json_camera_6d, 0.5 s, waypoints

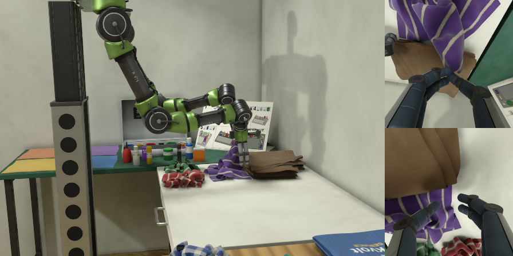R 216 139 1784, 10 98 18, 2 17 -98, 34, tips 0 -26 146, 12 25 147, -12 25 147. L 219 47 1941, 37 91 20, -21 -13 97, 0, tips 0 5 145, 12 -4 144, -12 -6 147. Base. Camera 1326, -2 -99 -17
{"right": {"position": [0.216, 0.139, 1.784], "rotation": [0.994, -0.107, 0.006, 0.024, 0.174, -0.984], "gripper": 0.034, "thumb": [0.000, -0.026, 0.146], "index": [0.012, 0.025, 0.147], "middle": [-0.012, 0.025, 0.147]}, "left": {"position": [0.219, 0.047, 1.941], "rotation": [-0.904, 0.402, -0.147, -0.213, -0.126, 0.969], "gripper": 0.000, "thumb": [0.000, 0.005, 0.145], "index": [0.012, -0.004, 0.144], "middle": [-0.012, -0.006, 0.147]}, "base": [0.000, 0.000, 0.000]}

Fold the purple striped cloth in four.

{"right": {"position": [0.223, 0.145, 1.792], "rotation": [0.996, -0.090, -0.023, -0.006, 0.183, -0.983], "gripper": 0.034, "thumb": [0.000, -0.026, 0.146], "index": [0.012, 0.025, 0.147], "middle": [-0.012, 0.025, 0.147]}, "left": {"position": [0.219, 0.050, 1.942], "rotation": [-0.909, 0.395, -0.136, -0.201, -0.130, 0.971], "gripper": 0.000, "thumb": [0.000, -0.025, 0.123], "index": [0.012, 0.016, 0.133], "middle": [-0.012, 0.021, 0.131]}, "base": [0.000, 0.000, 0.000]}
